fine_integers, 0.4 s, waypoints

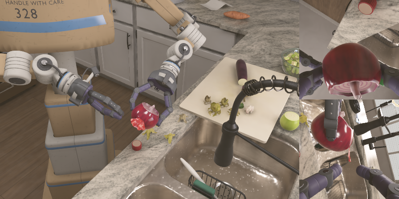R 426 196 170, 44 79 -42, 55 13 83, 20, tips 0 -18 146, 0 18 147. L 398 277 137, 68 -58 -46, 36 80 -47, 72, tips 0 48 146, 0 -40 146. Camera 1038 187 696, -78 12 -62, 16 99 0
42591,19576,17024,11743,23279,16673,1965,0,-1849,14588,0,1777,14670,39817,27709,13723,1537,21336,-7715,7186,0,4802,14585,0,-4044,14630

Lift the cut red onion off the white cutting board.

43530,21047,16363,11839,23262,16511,1975,0,-1829,14614,0,1809,14680,39839,27724,13754,1545,21335,-7731,5709,0,1023,13722,0,1103,12628
